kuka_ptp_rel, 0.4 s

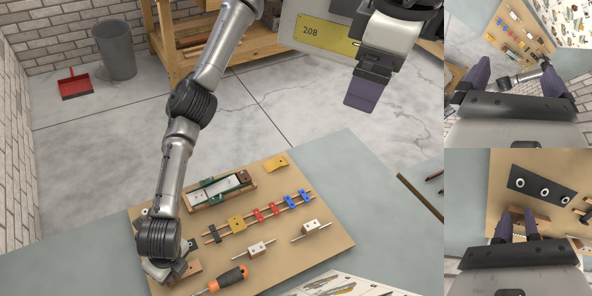R joints 52 5 -47 44 38 -85 121, 644 -120 58, 0 0 -100, -100 8 0, 24. L joints 111 35 -78 117 116 -102 -5, 390 110 533, 0 0 -100, 100 -2 1, 94. Torso joints 463. Base. Camera 807 115 808, -56 -33 -76, -52 86 0

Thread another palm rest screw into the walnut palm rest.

R: PTP_REL {A1 -0.17, A2 0.20, A3 0.01, A4 0.46, A5 -0.01, A6 -0.16, A7 0.12}
R: GRIP(12.1)
